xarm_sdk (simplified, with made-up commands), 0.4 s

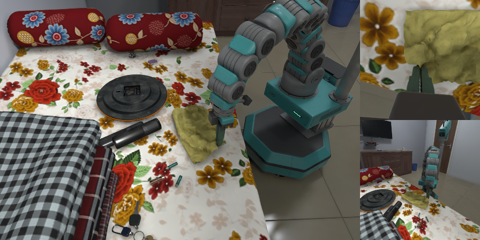R 616 157 53, 0 0 -100, -21 -98 0, 2. Camera 1035 641 771, -35 -62 -70, -87 49 -1
arm.set_servo_cartesian([616.3, 157.2, 53.5, 180.0, 0.0, -12.2])
arm.set_gripper_position(22)

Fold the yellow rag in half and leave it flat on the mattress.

arm.set_servo_cartesian([635.5, 144.7, 63.3, 180.0, 0.0, -12.3])
arm.set_gripper_position(0)
